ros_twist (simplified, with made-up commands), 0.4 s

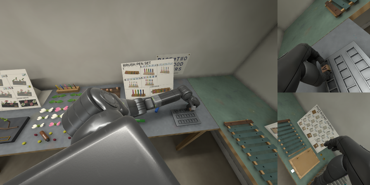R 443 -413 480, 0 0 -100, 100 0 0, 96, tips 15 -12 123, 21 106 124, 4 106 125, -13 107 122, -28 104 102. L 576 183 35, 3 -1 -100, -90 43 -4, 5, tips 15 -33 124, 16 -61 125, 7 -45 63, -10 -42 56, -22 -42 51. Base. Head 57 48. Camera 35 64 671, 36 55 -75, 83 -55 0

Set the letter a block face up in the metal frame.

right_twist: {linear: {x: 0.000, y: 0.000, z: 0.000}, angular: {x: 0.00, y: 0.00, z: 0.00}}
right_gripper: {position: 0.096}
right_thumb: {thumb_x: 0.000, thumb_y: 0.000, thumb_z: 0.000}
right_index: {index_x: 0.000, index_y: 0.000, index_z: 0.000}
right_middle: {middle_x: 0.000, middle_y: 0.000, middle_z: 0.000}
right_ring: {ring_x: 0.000, ring_y: 0.000, ring_z: 0.000}
right_little: {little_x: 0.000, little_y: 0.000, little_z: 0.000}
left_twist: {linear: {x: 0.000, y: 0.000, z: 0.000}, angular: {x: 0.00, y: 0.00, z: 0.00}}
left_gripper: {position: 0.011}
left_thumb: {thumb_x: -0.001, thumb_y: 0.013, thumb_z: 0.000}
left_index: {index_x: 0.000, index_y: -0.012, index_z: 0.001}
left_middle: {middle_x: 0.000, middle_y: 0.000, middle_z: 0.000}
left_ring: {ring_x: 0.000, ring_y: 0.000, ring_z: 0.000}
left_little: {little_x: 0.000, little_y: 0.000, little_z: 0.000}
cmd_vel: {linear: {x: 0.000, y: 0.000}, angular: {z: 0.000}}
head: {pan: 0.00, tilt: 0.00}
